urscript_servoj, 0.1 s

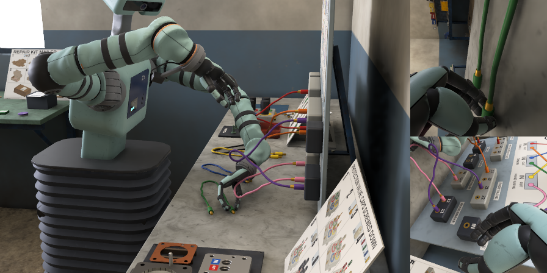R joints 105 116 -80 98 150 -68 -62, 479 -460 386, 58 -20 -79, 33 94 0, 27, tips 13 20 104, 18 59 105, 3 59 105. L joints 95 4 -114 51 -8 55 5, 441 -199 14, 17 -63 -75, 91 39 -12, 11, tips 12 -25 104, 18 -50 106, 4 -48 105. Torso joints 212. Base. Camera 673 -1674 659, -19 94 -28, 98 20 -2
servoj([1.8245, 2.0302, -1.3941, 1.7162, 2.6226, -1.1931, -1.0803]) # right
rq_move(170) # right
set_thumb([0.013, 0.020, 0.104]) # right
set_index([0.018, 0.059, 0.105]) # right
set_middle([0.003, 0.059, 0.105]) # right
servoj([1.6612, 0.0783, -1.9829, 0.8957, -0.1312, 0.9635, 0.0895]) # left
rq_move(219) # left
set_thumb([0.012, -0.025, 0.104]) # left
set_index([0.018, -0.050, 0.106]) # left
set_middle([0.004, -0.048, 0.105]) # left
set_torso([0.212])
set_base([0.000, 0.000, 0.0000])

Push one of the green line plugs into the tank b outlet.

set_thumb([0.012, 0.020, 0.104]) # right
set_index([0.017, 0.058, 0.106]) # right
set_middle([0.003, 0.058, 0.105]) # right
servoj([1.6603, 0.0766, -1.9842, 0.8917, -0.1325, 0.9646, 0.0891]) # left
rq_move(255) # left
set_thumb([0.014, -0.043, 0.099]) # left
set_index([0.017, -0.037, 0.101]) # left
set_middle([0.004, -0.044, 0.103]) # left
set_base([0.000, 0.000, -0.0002])
